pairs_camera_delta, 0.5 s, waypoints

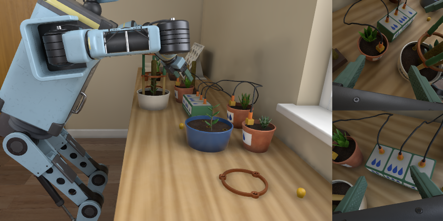R 82 -157 1207, 50 54 68, 66 26 -70, 77. L -13 -300 1470, 43 85 -31, -78 18 -60, 77. Base. Camera 418, 3 -95 -32

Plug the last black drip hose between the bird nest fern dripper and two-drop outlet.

done
